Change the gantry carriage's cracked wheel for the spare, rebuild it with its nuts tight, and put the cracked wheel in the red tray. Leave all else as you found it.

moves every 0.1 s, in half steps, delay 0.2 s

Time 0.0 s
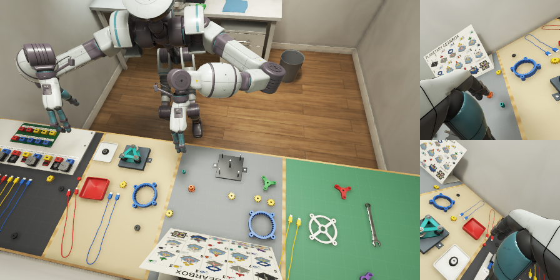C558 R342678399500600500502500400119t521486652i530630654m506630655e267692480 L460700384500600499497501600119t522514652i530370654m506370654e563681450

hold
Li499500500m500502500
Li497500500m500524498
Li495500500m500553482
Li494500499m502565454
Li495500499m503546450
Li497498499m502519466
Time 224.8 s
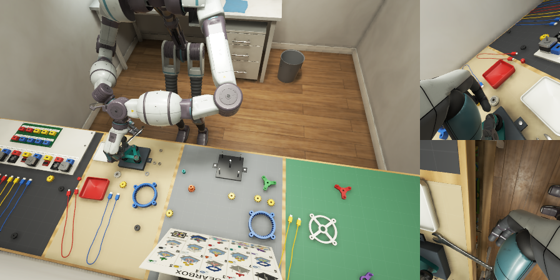C558 R385742424579506439495600503084t521506653i530610654m506610655e322714569 L386722373500600499536500593007t524462633i527425635m509445580e512668405

L550490467500538500500t500503500m500500507
L566498457500550500500m500500506e590460512
L575500452501558502500i500499500e595452516
L577500453501560502500e586450518
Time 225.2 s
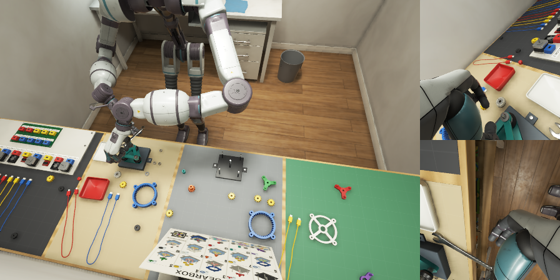C558 R385742424579506439496600503084t521506653i530610654m506610655e322714569 L393717368501600499555500584017t524469634i526416635m509446590e520662405

L573512456501558502500
L566524457500552503500
L547554469500538503500
L528578480501522502500
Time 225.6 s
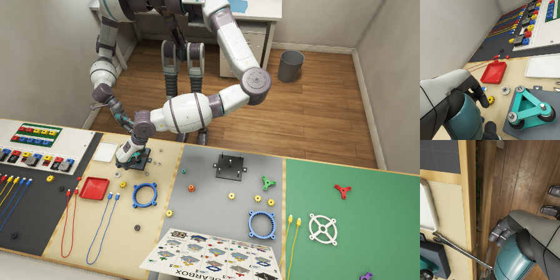C558 R385742424579506439495600503084t521506653i530610654m506610655e322714569 L408718359501600498584500554017t524468634i526416635m509446593e537652408

L512586493503510500500e495530507
L503570497e493524503
L500540500
hold
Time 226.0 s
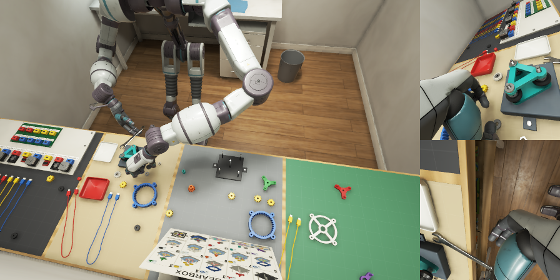C558 R385742424579506439495600504084t521506653i530610654m506610655e322714569 L413733355500600499591500541017t524468634i526415635m509446593e540656410

L500500500
hold
hold
L500504500
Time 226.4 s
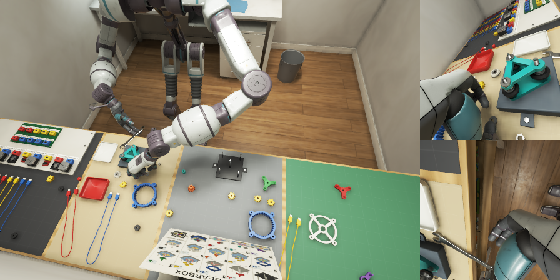C558 R385742424579506439495600503084t521506653i530610654m506610655e322714569 L413736356500600499591500542017t524468634i526415635m509446593e539658410

L501510502
L501512502
L500512500
L500512500
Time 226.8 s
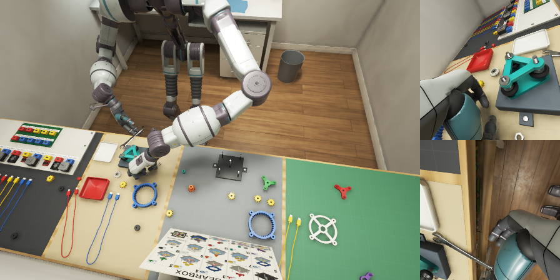C558 R385742424579506439495600503084t521506653i530610654m506610655e322714569 L414738356500600499591500542017t524468634i526415635m509446593e539658410

L498514501
L500512500
L500512500
L501512502
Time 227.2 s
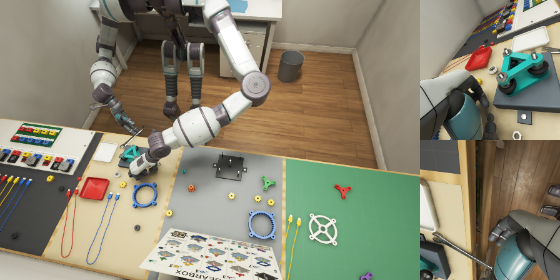C558 R385742424579506439495600503084t521506653i530610654m506610655e322714569 L413740356500600499591500542017t524468634i526415635m509446593e539659411

L500512503
L500500500
hold
hold
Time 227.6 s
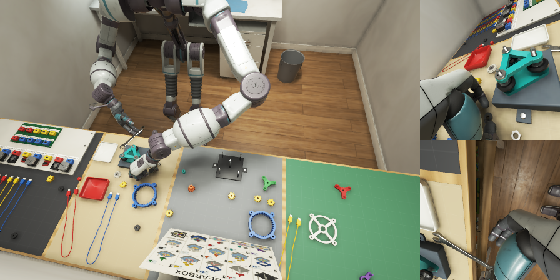C558 R385742424579506439495600503084t521506653i530610654m506610655e322714569 L413742356500600499591501542017t524468634i526416635m509446593e538660411

hold
L501500502
hold
Lt500498500i500502500
Lt500495500i500505500
hold
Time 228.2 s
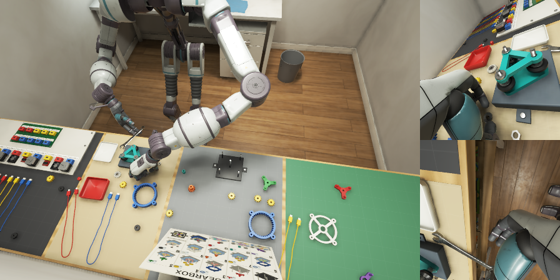C558 R385742424579506439495600503084t521506653i530610654m506610655e322714569 L414741356500600499591500542017t524468634i526416635m509446593e538660411

Li501505500
Lt500498500i501505500
Li501505500
Lt500498500i500505500
